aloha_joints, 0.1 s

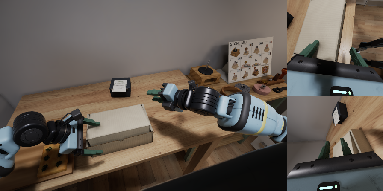R joints 43 57 -45 130 32 -45 104, 475 -175 209, 76 49 -43, -12 -54 -83, 34. L joints 61 45 -66 117 76 -58 -33, 403 68 124, 14 -64 -75, -98 2 -20, 100. Torso joints 514. Base. Camera 97 -24 584, 71 -21 -68, -28 -96 0
[1.069, 0.781, -1.149, 2.037, 1.323, -1.012, -0.579, 0.91, 0.743, 0.999, -0.784, 2.269, 0.559, -0.792, 1.812, 0.31, 0.514, 0.000, 0.000, 0.000]

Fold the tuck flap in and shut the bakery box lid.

[1.062, 0.770, -1.155, 2.002, 1.378, -1.032, -0.590, 0.95, 0.967, 0.820, -0.801, 2.147, 0.814, -1.108, 1.896, 0.31, 0.513, 0.000, 0.000, 0.000]
